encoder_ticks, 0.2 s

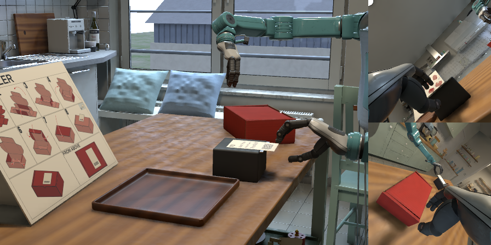R joints 95 30 -81 61 118 -70 -63, 604 -130 1006, 7 7 -100, 4 100 7, 43, tips 15 18 124, 21 75 126, 4 76 125. L joints 31 45 -7 55 147 -49 -104, 619 442 927, 75 -40 -53, -46 25 -85, 39, tips 15 -20 124, 21 -74 125, 4 -74 125. Torso joints 286. Base. Camera 1079 1603 1253, -18 -96 -21, -98 18 0
3128,2385,1122,2739,3387,1252,1332,43,15,18,124,21,75,126,4,76,125,2401,2559,1964,2677,3725,1488,866,39,15,-20,124,21,-74,125,4,-74,125,286,0,0,2048

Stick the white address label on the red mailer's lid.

3128,2385,1122,2739,3387,1252,1332,43,15,18,124,21,75,126,4,76,125,2433,2523,1989,2654,3656,1481,887,39,15,-20,124,21,-74,125,4,-74,125,287,0,0,2048
